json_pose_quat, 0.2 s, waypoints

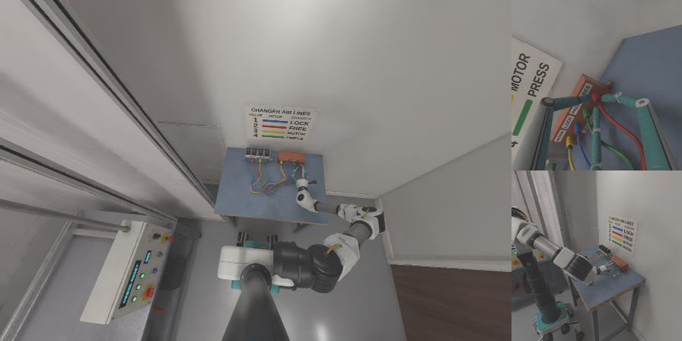R 644 -268 47, 95 -1 -31, -31 1 -95, 21, tips 0 -18 200, 15 9 199, -14 8 199. Base. Camera 38 -4 1150, 44 5 -89, 9 -100 -1
{"arm": {"position": [0.644, -0.268, 0.047], "rotation": [0.415, -0.567, 0.575, -0.418], "gripper": 0.021, "thumb": [0.000, -0.018, 0.200], "index": [0.015, 0.009, 0.199], "middle": [-0.014, 0.008, 0.199]}, "base": [0.000, 0.000, 0.000]}

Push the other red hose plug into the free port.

{"arm": {"position": [0.643, -0.267, 0.054], "rotation": [0.407, -0.573, 0.580, -0.411], "gripper": 0.023, "thumb": [0.000, -0.017, 0.200], "index": [0.015, 0.010, 0.199], "middle": [-0.015, 0.009, 0.199]}}
